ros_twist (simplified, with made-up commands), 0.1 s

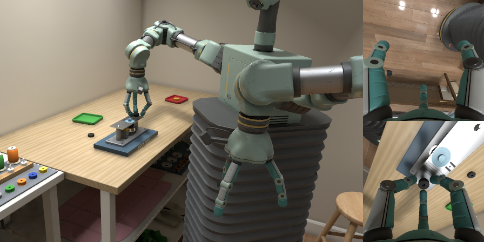R 381 -300 109, 0 0 -100, 86 -52 0, 33, tips 0 -24 147, 21 12 147, -21 12 146. L 280 428 175, 0 0 -100, 0 -100 0, 142, tips 0 82 147, 71 -41 147, -71 -41 147. Base. Camera 599 954 555, -29 -89 -35, -96 29 6

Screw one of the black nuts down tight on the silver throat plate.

right_twist: {linear: {x: -0.002, y: -0.003, z: 0.000}, angular: {x: 0.01, y: 0.01, z: 1.20}}
right_gripper: {position: 0.023}
right_thumb: {thumb_x: 0.000, thumb_y: 0.060, thumb_z: 0.000}
right_index: {index_x: -0.054, index_y: -0.030, index_z: 0.000}
right_middle: {middle_x: 0.050, middle_y: -0.026, middle_z: 0.000}
left_twist: {linear: {x: 0.000, y: 0.000, z: 0.000}, angular: {x: 0.00, y: 0.00, z: 0.00}}
left_gripper: {position: 0.142}
left_thumb: {thumb_x: 0.000, thumb_y: 0.000, thumb_z: 0.000}
left_index: {index_x: 0.000, index_y: 0.000, index_z: 0.000}
left_middle: {middle_x: 0.000, middle_y: 0.000, middle_z: 0.000}
cmd_vel: {linear: {x: 0.000, y: 0.000}, angular: {z: 0.00}}
